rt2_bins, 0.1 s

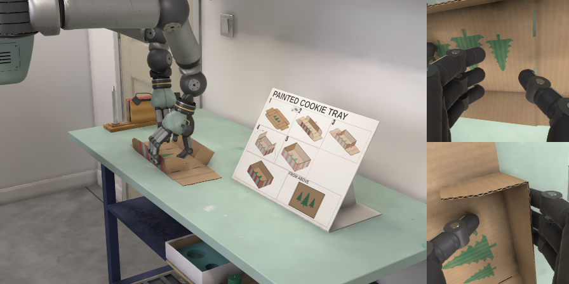R 490 -55 28, -36 4 -93, -93 12 36, 44, tips 0 -29 143, 23 32 147, 0 32 147, -23 35 147. L 538 57 58, -5 -25 -97, 21 94 -26, 35, tips 0 32 147, 23 -22 147, 0 -21 147, -23 -21 147. Base. Camera -143 -1538 628, 44 84 -32, 88 -47 0

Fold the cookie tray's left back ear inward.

0 128 128 128 128 128 128 150 128 127 128 128 128 128 128 128 128 128 128 128 138 134 135 121 129 137 185 128 128 128 128 128 128 128 127 128 128 127 128 128 128 128
